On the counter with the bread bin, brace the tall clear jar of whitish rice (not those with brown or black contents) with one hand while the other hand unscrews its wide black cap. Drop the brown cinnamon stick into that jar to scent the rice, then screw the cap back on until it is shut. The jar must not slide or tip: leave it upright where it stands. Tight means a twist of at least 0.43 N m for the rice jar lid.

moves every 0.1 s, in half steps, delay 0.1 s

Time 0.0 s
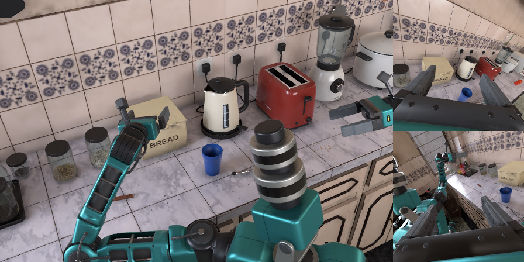C538 R589666464404526494499521598094e658710425 L463668486515521597598485488094e423716404

hold
R500496500 L500496500
R500482500e500482500 L500482500e500482500
R500466500e500466500 L500466500e500466500
R500454500e499456502 L500454500e500456504
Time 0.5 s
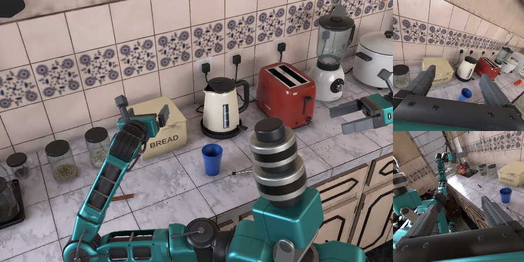C538 R589663464404526494499521598094e658708425 L463665486515521597598485488094e423714405

R500448500e496450503 L500448500e499452511
R500456500e499458502 L500456500e499458506
R500464500e500462500 L500464500e501464498
R500466500e500466500 L500464500e502466496
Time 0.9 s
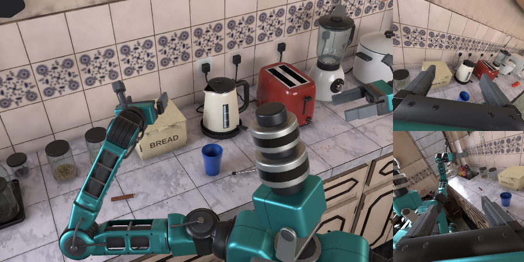C538 R589654464404526494499521598094e657698425 L463656486515521596598485488094e423705406

R500460500e501462498 L500462500e500462500
R500462500e501462498 L500462500e501462498
R500470500e503470499 L500470500e500468496
R500484500e504482497 L500484500e500478487
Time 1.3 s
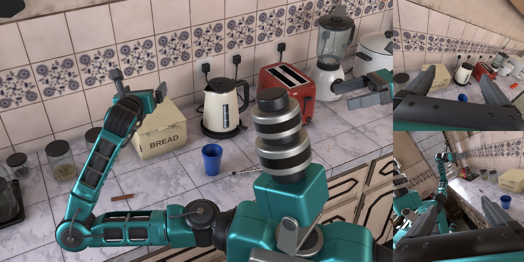C538 R589646464404526494499520598094e657690425 L463648486515521597598485488094e423696406

hold
hold
hold
hold
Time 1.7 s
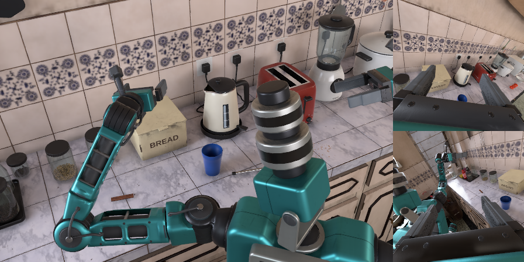C538 R589644464404526494499521598094e658688424 L463646486515521597598485488094e423694404

L493506505498498499500
R500500500 L485518515494496499500
L473534526489494499500
L460548538487490500500
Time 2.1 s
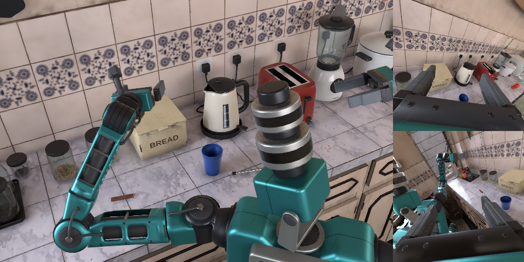C538 R589644464404526494499520598094e658688425 L461647488514523596598484490094e423694403

L450562548482486500500
L441574557479484498500
L437578560476482499500
L438578558478482500500
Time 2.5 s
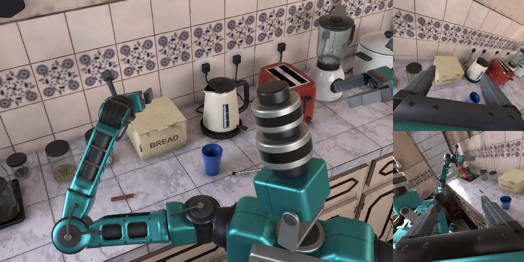C538 R589644464404526494499520598094e658688425 L449663500504538592598483503094e423692400

L440578559478482500500e498490526
L437576560479480498500
L437576560479480498500
L438578558478480500500
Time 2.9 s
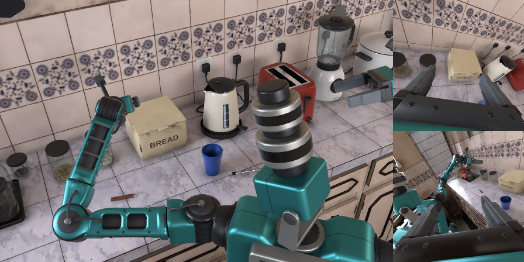C538 R589644464404526494499520598094e658687424 L435680513491553584597484520094e423690405

L438576558479480500500
L438576558479480500500
L438576558479480500500
L440576559479480500500
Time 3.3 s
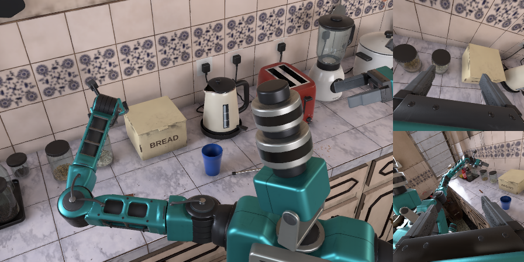C538 R589644464404526494499520598094e658688424 L422695524481565574593488535094e423687416

L443576558481480501500
L446576555481480501500
L453568547483482502500
L463558540486484502500
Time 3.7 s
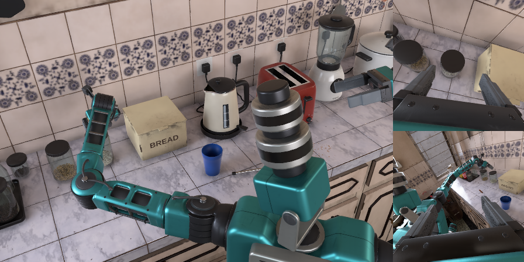C538 R589644464404526494499520598094e658688424 L408714538470576557586495551094e427689433

L477540526490488502500
L489524517495494502500
L496512507
hold
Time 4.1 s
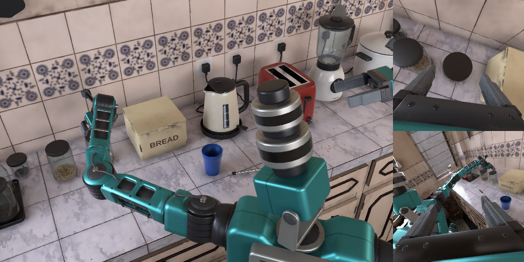C538 R589644464404526494499521598094e658688424 L403722543465579550582500557094e432692443

hold
hold
L497504505
L492512511500498500500
L486524518
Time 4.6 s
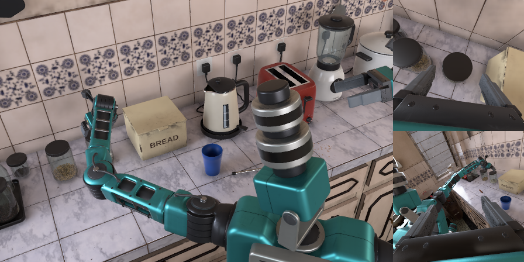C538 R589644464404526494499520598094e658688424 L403723543465579550582500557094e432692444

L483532520
L483536523
L483534523
L485530519
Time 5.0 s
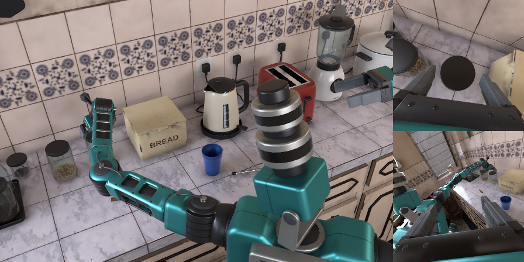C538 R589644464404526494499520598094e658688424 L400730548465579549582500558094e435694449

L490524515
L495514509
L497506505
hold
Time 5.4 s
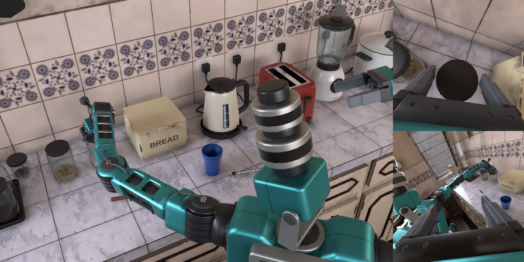C538 R589644464404526494499521598094e658688424 L397735551465580549582500558094e438696454

hold
L498500499500500500460
L498500499500500500460
L500500500500500500460
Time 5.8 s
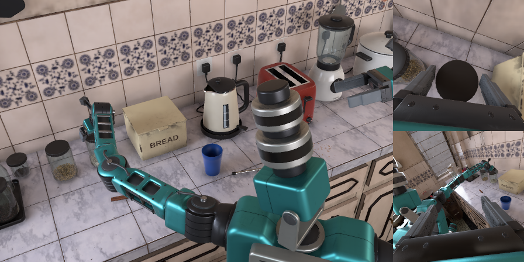C538 R589644464404526494499520598094e658688424 L397735551465579550582500558094e439696454

L500500500500500500460
L500500500500500500490
L500500500500500500490
L500500500500500500490
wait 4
R495510502 L500496500
R486524504502502501500 L503490499
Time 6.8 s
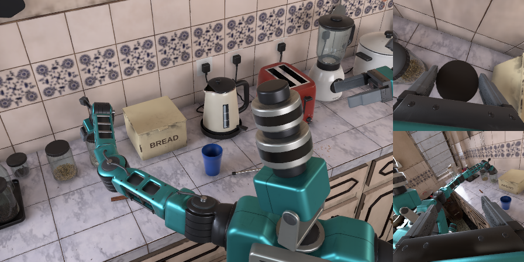C538 R589644464404526494499521598094e658688424 L397735551465579550582500558086e439696454

R475542509502506501500 L509482496502502501500
R464560513504510502500 L518476487502506501500
R453578516504512500500 L534478475500510500500
R446590517504512500500 L551482463500516500500
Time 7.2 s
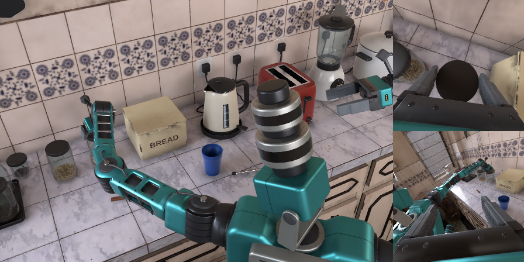C538 R583653466403525498503519598094e659694424 L399732550466579551583500556086e436695451

R443594518506512501500 L566488451500520500500
R443596518506512501500 L578494442501524498500
R442596519506512501500 L586498439499526497500
R442596519505512503500 L588500440498526499500e477480436
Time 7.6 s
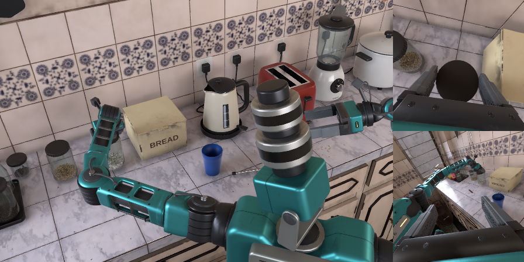C538 R570674470403525508512515598094e659708421 L413730540473579556590500543086e428691436

R442596519504512502500 L591500446500526500500e484486444
R445596519504514500500 L593498452501526498500e489490456
R445594519506514501500 L595498457498528499500
R444594520506512501500 L598496463500528500500
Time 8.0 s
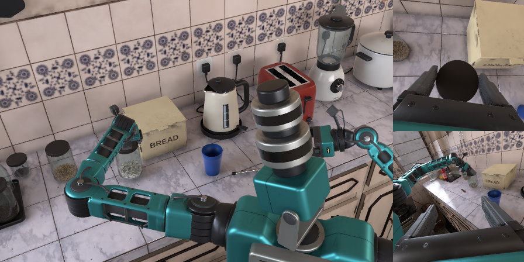C538 R557695475404523519522511597094e656719420 L432730528484579559597500525086e424687423

R444596520504512500500 L601498467500526500500
R442596519504514500500 L601498467500526500500
R444596520504514500500 L601496467501526498500
R444596520504514500500 L601496467501528498500
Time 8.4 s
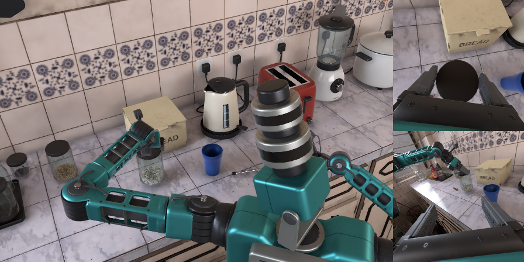C538 R545716479406521528531507595094e649730419 L454730520496579561600501505086e424686420

R444596520504514500500 L601498467500528500500
R444596520504514500500 L602498465500526500500
R440590525504514500500 L602498465500526500500
R437580530504514500500 L597498465500526500500
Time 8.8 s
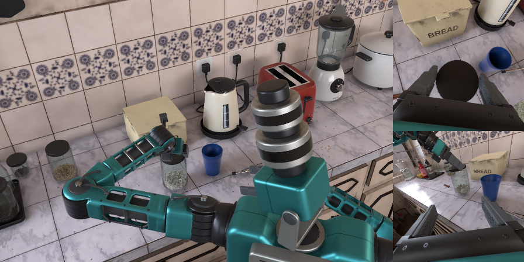C538 R532737483410519538540504592094e638740418 L476730512509579560599500485086e424686423

R439566534505512498500 L588502470501524498500
R448550531504510500500 L577504475501520498500
R462532525503508499500 L555508481500514500500
R477520517 L536514487500510500500
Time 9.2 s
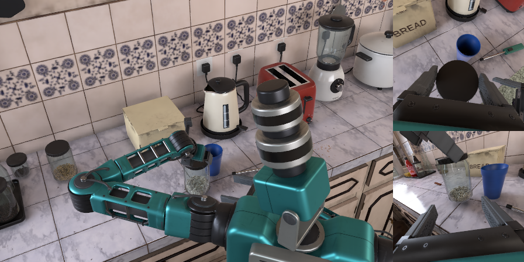C538 R520750489413517546547501588094e624747418 L494731506519579558595500469086e426688430

R490508511 L517516493
L506514497
L501510498
L498506499
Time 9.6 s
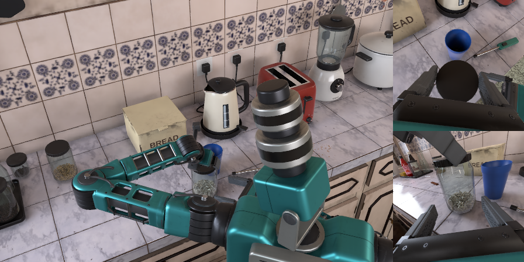C538 R515754492414517548549500587094e619748419 L501734504522579557593500464086e427689433

L498502499
hold
hold
R495502504
R487502511
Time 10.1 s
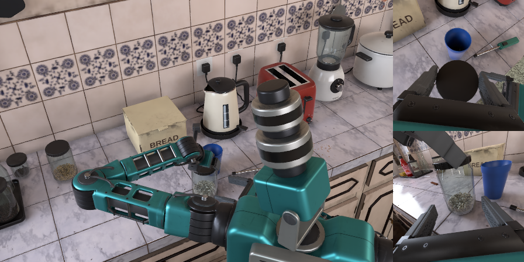C538 R515754492414517548549500587094e619748419 L501735504522579557593500464086e427689432

R477500517
R468500522500502500500
R462500525
R460500524
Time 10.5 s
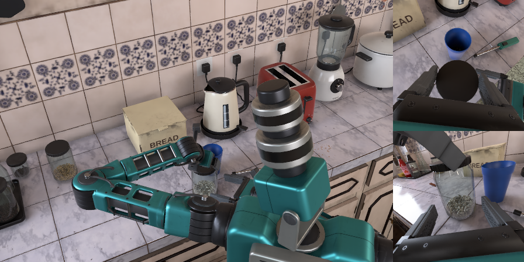C538 R510754496414517549549500587094e614746422 L501735504522579557593500464086e427689432

R460500524
R460500524
R461500523
R465500520
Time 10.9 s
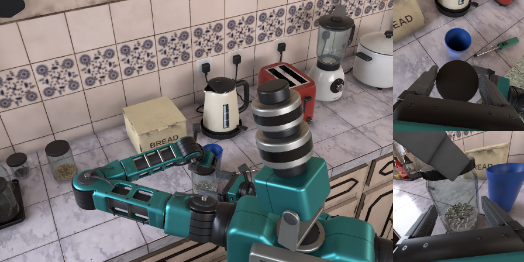C538 R502754500415517549550500587094e605741428 L501735504522579557593500464086e427689432

R475502514
R484502510
hold
hold
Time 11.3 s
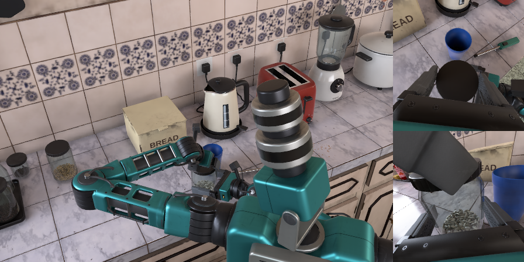C538 R495754504415517549550500587094e598739429 L501735504522579557593500464086e427689432

hold
hold
hold
R499500502500500500460
R499500502500500500460
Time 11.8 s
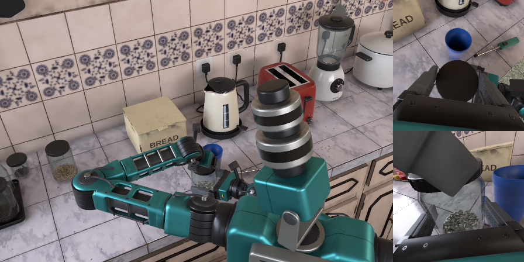C538 R495754504415517549550500587094e597739429 L501735504522579557593500464086e427689432

R501500503500500500460
R503500504500500500490
R503500504500500500490
R503500504500500500490
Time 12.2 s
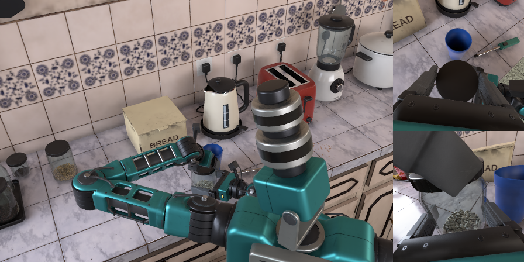C538 R495754504414517549549500587090e597739429 L501735504522579558593500464086e427689432

hold
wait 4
L501504498497502501510
hold
hold
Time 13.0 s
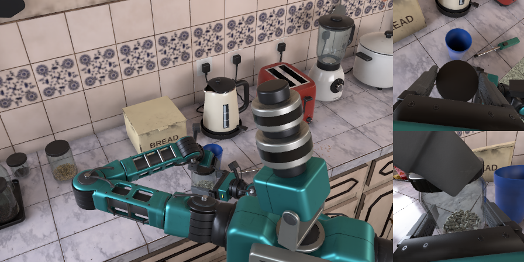C538 R495754504414517548549500587090e597739429 L501735504522579558593500464086e427689433

R500498500500500500500
L502498501500506500500
R501498498 L504498502496518503500
L502498501489536508500
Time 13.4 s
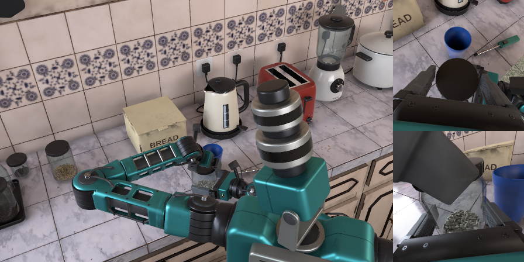C538 R495755505414518549549501587090e597739429 L501736504523580556592500462094e427689433

L502498501482556513500
L503500499480570517500
L504500497481580519500
L503500495485582524500
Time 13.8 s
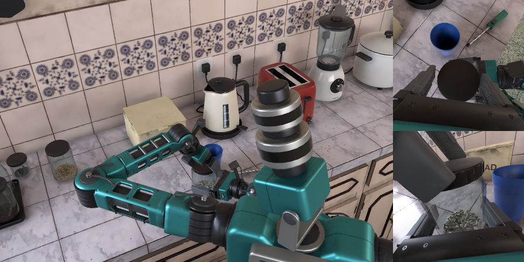C538 R495754504414518549549501587090e597739429 L501735504533588535571501429094e428691436

L501500494488582527500e530516563
L497500494491582529500
L496498495498584530500
L496500495502582530500
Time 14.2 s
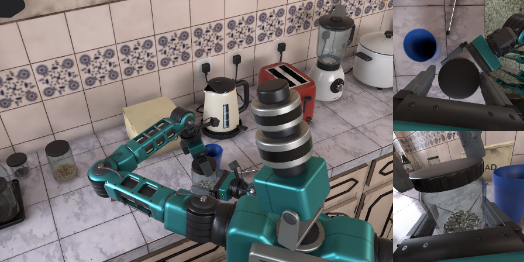C538 R495754504414518549549500587090e597739429 L501735503528596505515501401094e435694449

L495500497505582530500
L496500500508582527500e524498531
L496502503510582519500
L497500501508584511500
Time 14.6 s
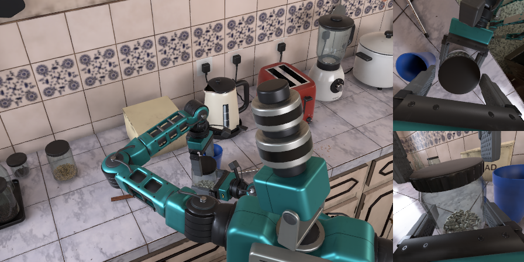C538 R495754504414518549549501587090e597739429 L500735502506600498453501412094e441695457

L498502499503586506500
L500502500501588503500
L500502500500588500500
L500502500500584500500
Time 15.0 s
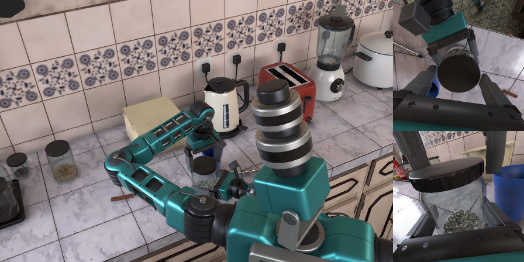C538 R495754504414518549549500587090e597739429 L500736502500600500413500451094e443696459

L500502500500580500500
L501502498500568500500
L501502498500548500500
L500502500500526500500
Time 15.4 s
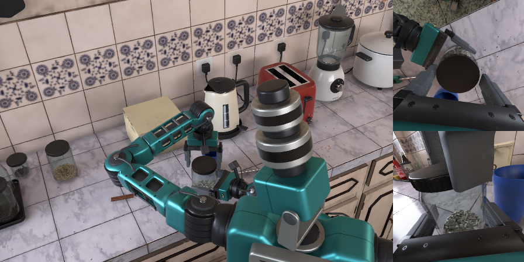C538 R495754504414518549549500587090e597739429 L500736502500600500402500518094e443696459

L500500500500510500500
L500500500500502500460
L500500500500500500460
L500500500500500500460
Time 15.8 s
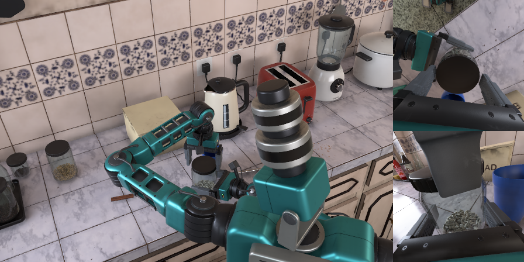C538 R495754504414518549549500587090e597739429 L500736502500600500404500530094e443696459

L500500500500498500460
L500500500502498501490
L500500500502500501490
L497500501500488500490
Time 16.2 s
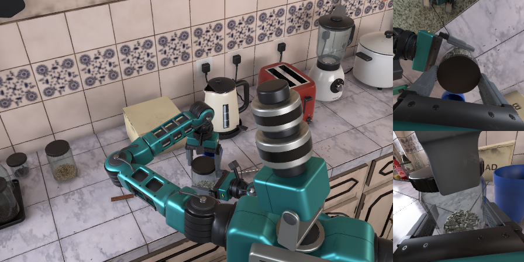C538 R495754504414518548549500587090e597739429 L500736502500600500404500529086e443696459

L497500501500466500500e498492499
L499500502502434501500
L500500500501408503500
L499500502500392500490
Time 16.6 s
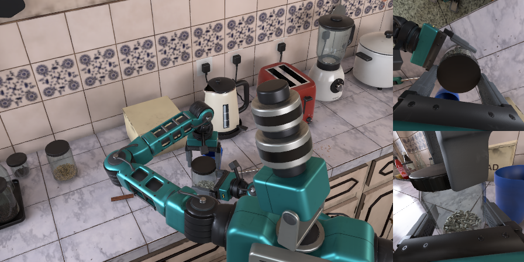C538 R495754504413518547547501588090e598739429 L500736502501600500400501507084e442695458

L499500502500386500490
L501500498502386501490
L504500497502388501500
L503498499500392500500
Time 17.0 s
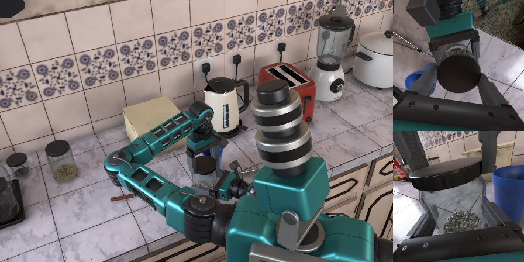C538 R495754504414517549549500587090e598739429 L500736502500600500428500431084e442696459

L502498501501392498500
L502500501503392499500e498494499
L504498502503390499500
L504498502503390499500
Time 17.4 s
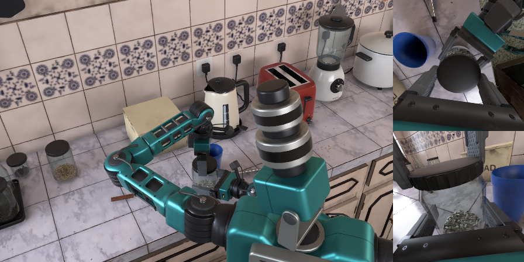C538 R496754505414517549550501587090e598739429 L500736502500600499502499400084e442695459

L503498504503392499500
L501498503503392499500
L502498505504390502500
L502498505504390502500
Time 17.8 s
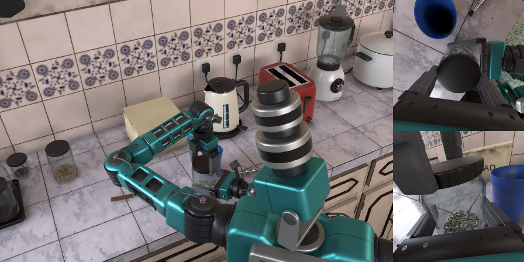C538 R496754505415517549550501587090e597739429 L500736502500600498575499434084e442696459

L500498504504390502500
L497498505504390502500e498494499
L497498505504390502500
L497498505504390502500
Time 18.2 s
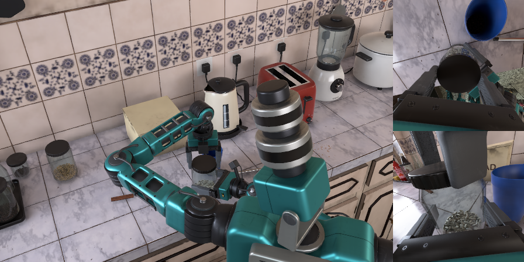C538 R495754505414518549550502587090e597739429 L500736502501600498599499511084e442695459

L497498505503390504500
L497498505503390504500
L497498505503392504500
L495498504503400504500
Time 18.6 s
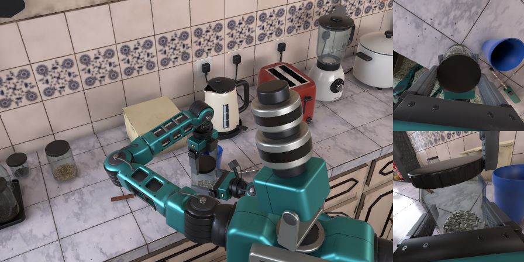C538 R495754505414518548549501587090e597739429 L500736502501600499559500581084e442696459

L496498503501414503500
L496496503501442503500
L497494501501474503500
hold
